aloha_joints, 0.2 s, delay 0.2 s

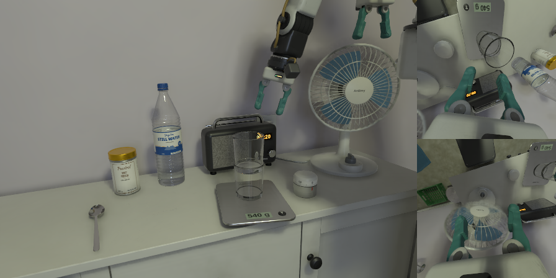R joints -29 11 11 116 -3 54 41, 337 48 415, 0 0 -100, 0 100 0, 72. L joints -4 31 -22 133 -2 6 -42, 365 315 254, 14 24 -96, 48 83 28, 38. Torso joints 856. Camera -238 640 360, 93 -25 -26, -28 -96 -5
[-0.075, 0.537, -0.392, 2.324, -0.038, 0.110, -0.729, 0.53, -0.502, 0.187, 0.197, 2.018, -0.046, 0.943, 0.722, 1.00, 0.856]

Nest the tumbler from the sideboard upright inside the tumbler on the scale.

[-0.199, 0.507, -0.469, 2.321, 0.056, 0.169, -0.769, 0.53, -0.502, 0.185, 0.197, 2.019, -0.046, 0.942, 0.722, 1.00, 0.856]
